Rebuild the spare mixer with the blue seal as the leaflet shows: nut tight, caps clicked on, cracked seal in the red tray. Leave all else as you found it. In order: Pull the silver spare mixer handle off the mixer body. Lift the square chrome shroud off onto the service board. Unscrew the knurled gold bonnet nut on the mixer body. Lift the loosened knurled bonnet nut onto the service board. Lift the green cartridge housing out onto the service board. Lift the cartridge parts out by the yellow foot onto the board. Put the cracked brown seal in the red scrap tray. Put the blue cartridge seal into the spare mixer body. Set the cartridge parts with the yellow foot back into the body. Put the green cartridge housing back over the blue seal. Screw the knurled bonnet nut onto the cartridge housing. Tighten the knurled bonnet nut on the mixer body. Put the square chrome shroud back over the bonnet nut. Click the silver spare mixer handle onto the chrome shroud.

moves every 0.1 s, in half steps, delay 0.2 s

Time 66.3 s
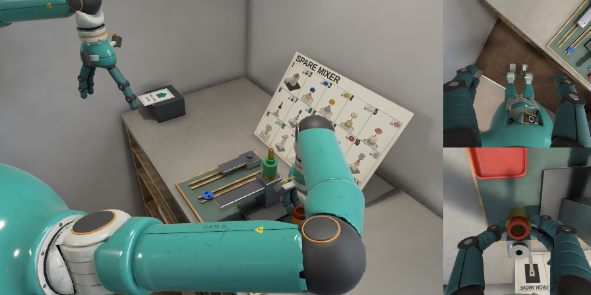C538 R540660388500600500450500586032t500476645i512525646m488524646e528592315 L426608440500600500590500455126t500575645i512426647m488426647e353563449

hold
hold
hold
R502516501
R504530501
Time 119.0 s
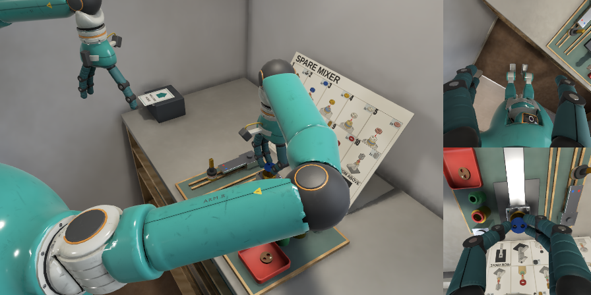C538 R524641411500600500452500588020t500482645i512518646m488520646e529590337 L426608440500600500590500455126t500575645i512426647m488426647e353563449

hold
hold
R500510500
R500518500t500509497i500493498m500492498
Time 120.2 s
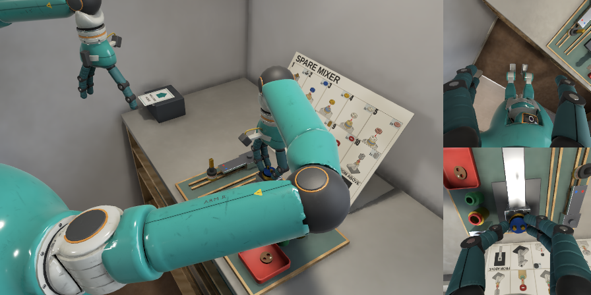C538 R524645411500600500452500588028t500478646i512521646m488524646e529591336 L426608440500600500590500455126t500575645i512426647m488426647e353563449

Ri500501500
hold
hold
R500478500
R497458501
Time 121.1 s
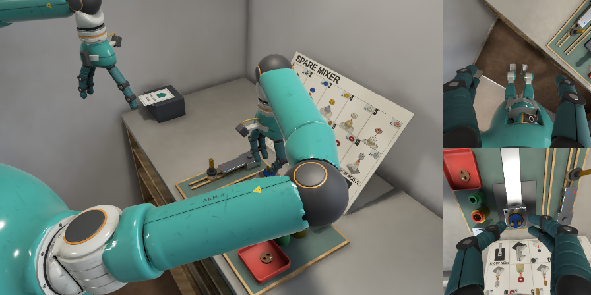C538 R521638413500600500452500588036t500473645i512526646m488526647e528590338 L426608440500600500590500455126t500575645i512426647m488426647e353563449

R420514553e486496563
R420518553500498500500e483498566
R420526553
R422530551
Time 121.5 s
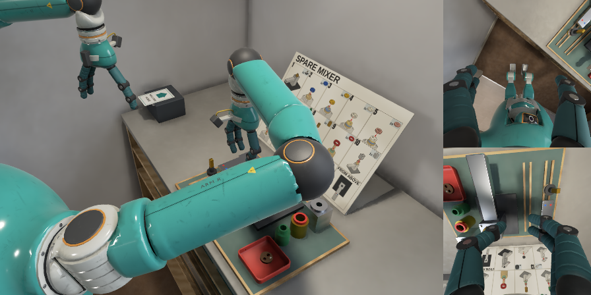C538 R506640423500600500451500587036t500473645i512526646m488526647e526589349 L426608440500600500590500455126t500575645i512426647m488426647e353563449

R431532544502498501500
R445532537
R465526523
R483518511500500500500
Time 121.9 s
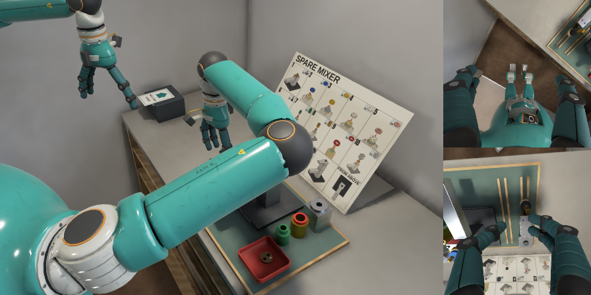C538 R490646433500600500450500586036t500473645i512526646m488526647e522590364 L426608440500600500590500455126t500575645i512426647m488426647e353563449

R494510504
R497506501
hold
hold
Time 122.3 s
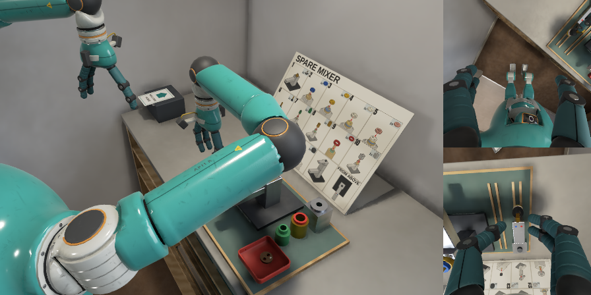C538 R486650436500600500450500587036t500473645i512526646m488526647e520592369 L426608440500600500590500455126t500575645i512426647m488426647e353563449

hold
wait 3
R500518500
R502538501
R502562501e503520503
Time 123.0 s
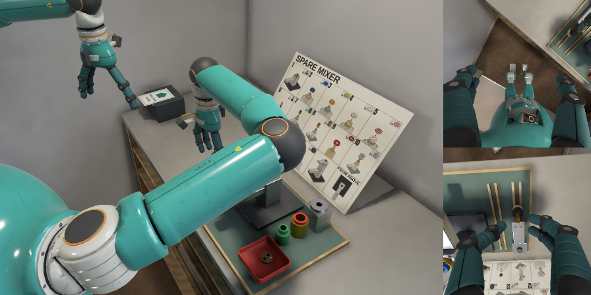C538 R486650436500600500450500587036t500473645i512526646m488526647e520593369 L426608440500600500590500455126t500575645i512426647m488426647e353563449

R501576503e504524506
R500572500
R500554500
R500534500
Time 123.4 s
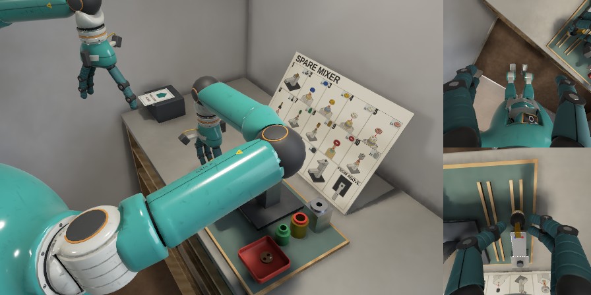C538 R487665436500600500450500587036t500473645i512526646m488526647e521597369 L426608440500600500590500455126t500575645i512426647m488426647e353563449

R500522500
hold
R500502500
Rt500504500i500496500m500496500
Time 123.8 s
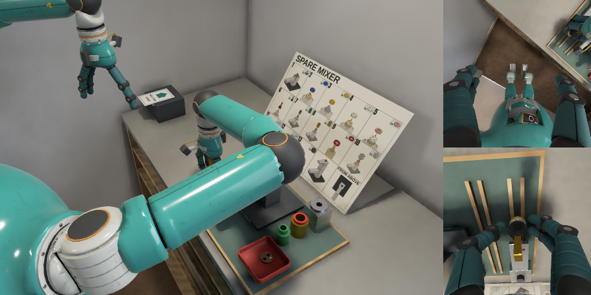C538 R486671436500600500450500586036t500473645i512526646m488526647e521601370 L426608440500600500590500455126t500575645i512426647m488426647e353563449

Rt500505500i500495500m500495500
Rt500505500m500495500
Rt500505500i500495500m500495500
Rt500505500i500495500m500495500
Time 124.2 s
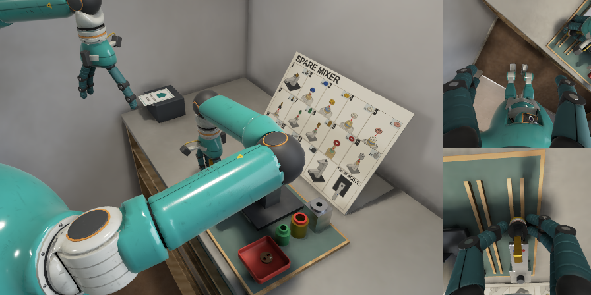C538 R487671436500600500450500586029t500477645i512523646m488523647e521601370 L426608440500600500590500455126t500575645i512426647m488426647e353563449

Rt500505500i500495500m500495500
Rt500499500i500495500m500500499
Rt500504499i500498499m500497499
Rt500508497i500496498m500494498
Rt500512496i500495498m500493498
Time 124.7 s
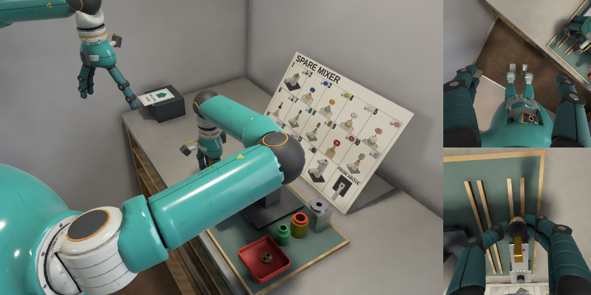C538 R487671436500600500450500586023t500479646i512519647m488520647e521601370 L426608440500600500590500455126t500575645i512426647m488426647e353563449

Rt500509497m500494498
Rm500493498
Ri500494498
hold
hold
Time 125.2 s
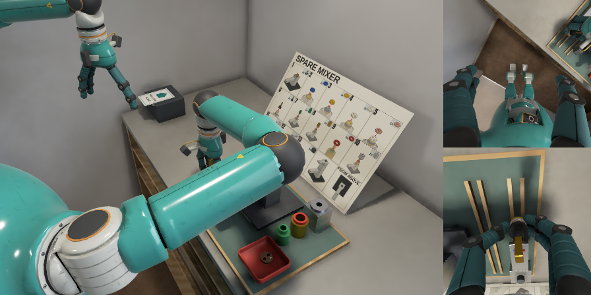C538 R487671436500600500450500586021t500481645i512518646m488519646e521601370 L426608440500600500590500455126t500575645i512426647m488426647e353563449

R500488500t500509497
R501472498m500492498
R508450495i500493498
R518434488
R534426479t500510497
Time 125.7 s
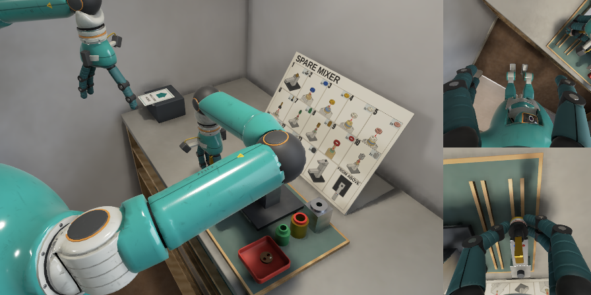C538 R487667436500600500450500586021t500481645i512518646m488519646e521600370 L426608440500600500590500455126t500575645i512426647m488426647e353563449

R548426469e514464452
R557430462t500511496m500491497
R561436459i500492498
R566442457
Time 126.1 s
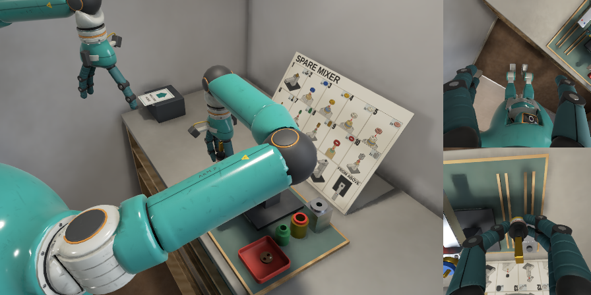C538 R495651430500600501450500587021t500481646i512518646m488519647e523593362 L426608440500600500590500455126t500575645i512426647m488426647e353563449

R569446454498502499500
R574454453
R573464455
R563480458
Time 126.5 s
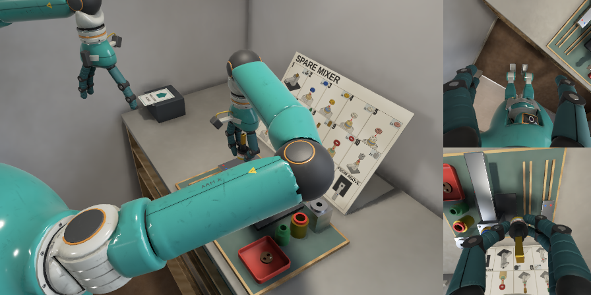C538 R510639420500600500451500587020t500481645i512518647m488519647e526589349 L426608440500600500590500455126t500575645i512426647m488426647e352563449

R552494464500500500500
R531506480
R514512491
R505510498
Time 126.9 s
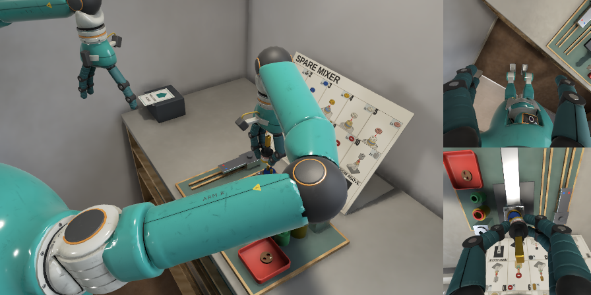C538 R523635412500600500451500587020t500481645i512518647m488519647e528589339 L426608440500600500590500455126t500575645i512426647m488426647e352563449

R503506499
R500504500
hold
hold
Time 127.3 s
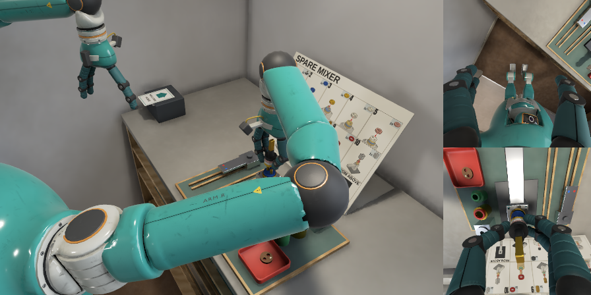C538 R524637411500600500451500587020t500481645i512518647m488519647e528589337 L426608440500600500590500455126t500575645i512426647m488426647e352563449

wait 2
R500508500
R501516498
R501516498e500498496
R502512501e499496497
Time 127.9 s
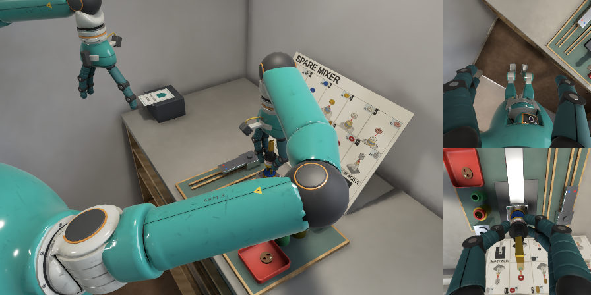C538 R524638411500600500450500587020t500481645i512518647m488519647e528590337 L426608440500600500590500455126t500575645i512426647m488426647e353563449

R500510500
R500510500
hold
hold
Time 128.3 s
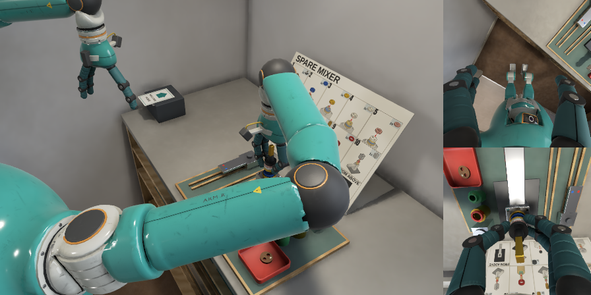C538 R524641411500600500451500587020t500481645i512518647m488519647e528590337 L426608440500600500590500455126t500575645i512426647m488426647e353563449

hold
R500506500
R500510500t500508497i500494498m500493498
Rt500503499i500498499m500498499
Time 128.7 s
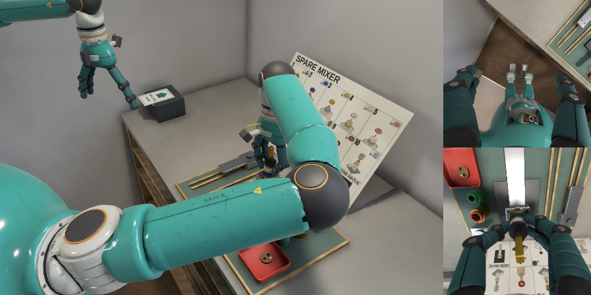C538 R524642411500600500451500587020t500481645i512518647m488519647e529590337 L426608440500600500590500455126t500575645i512426647m488426647e353563449

R500502500t500499500i500501500m500501500
Rt500498500i500502500m500502500
Rt500497500i500503500m500503500
Rt500496500i500504500m500504500
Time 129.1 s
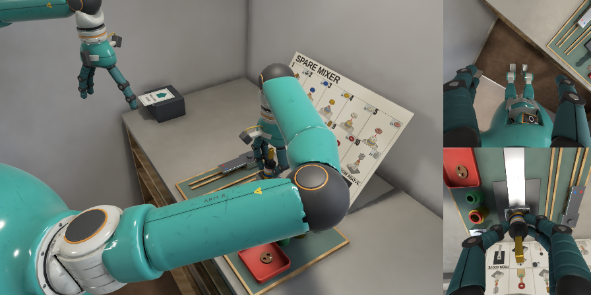C538 R524644411500600500451500587023t500480646i512519647m488520647e529590337 L426608440500600500590500455126t500575645i512426647m488426647e353563449

Rt500494500i500506500m500506500
Rm500504500
Rm500502500
hold
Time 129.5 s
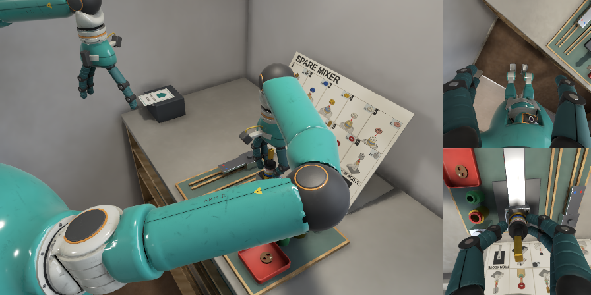C538 R524644411500600500451500587033t500475646i512524647m488525647e529590337 L426608440500600500590500455126t500575645i512426647m488426647e353563449

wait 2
R500474500
R500446500
R500416500
R501402498t500497500i500503500m500503500
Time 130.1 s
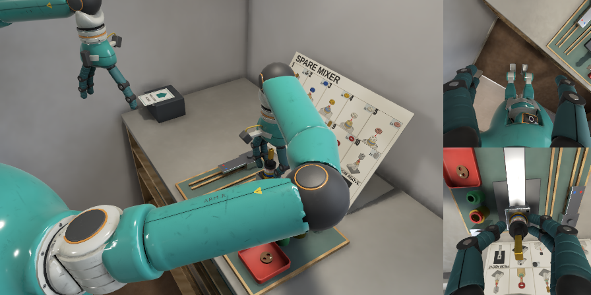C538 R524641411500600500451500587037t500473646i512526647m488526647e528590337 L426608440500600500590500455126t500575645i512426647m488426647e353563449

R502418484
R507450466
R513488439
R517522417
